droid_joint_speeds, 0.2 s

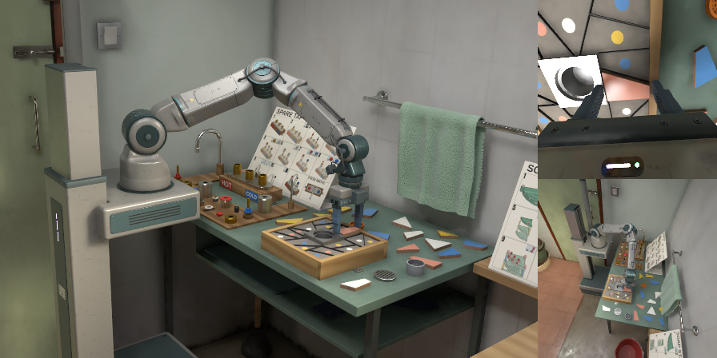R joints 18 63 -52 84 55 60 7, 453 -445 69, 0 -1 -100, 100 0 0, 72. Torso joints 507. Base. Camera -771 -1617 717, 60 75 -29, 79 -62 3

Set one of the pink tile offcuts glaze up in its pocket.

[0.00, 0.00, 0.00, 0.00, 0.00, 0.00, 0.00, 0.26, 0.000, 0.000, 0.000, 0.00]
